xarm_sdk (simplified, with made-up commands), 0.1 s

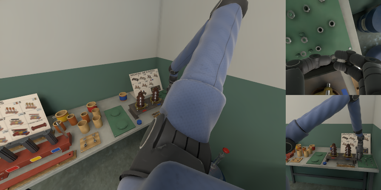R 138 -964 52, 0 -1 -100, -51 86 -1, 6, tips 0 -17 159, 15 12 161, -15 12 161. Base. Head -68 32. Camera 83 -93 641, 32 -78 -53, -93 -38 0
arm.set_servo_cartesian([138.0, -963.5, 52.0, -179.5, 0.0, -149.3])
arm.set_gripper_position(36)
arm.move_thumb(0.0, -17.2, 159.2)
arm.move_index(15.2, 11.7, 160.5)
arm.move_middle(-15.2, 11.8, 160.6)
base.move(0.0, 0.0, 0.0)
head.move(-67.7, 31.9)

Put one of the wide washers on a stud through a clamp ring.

arm.set_servo_cartesian([182.3, -939.7, 87.7, -180.0, 0.1, -141.8])
arm.set_gripper_position(0)
arm.move_thumb(0.0, -13.0, 157.4)
arm.move_index(15.2, 9.2, 159.1)
arm.move_middle(-15.2, 8.7, 159.3)
head.move(-67.6, 31.9)
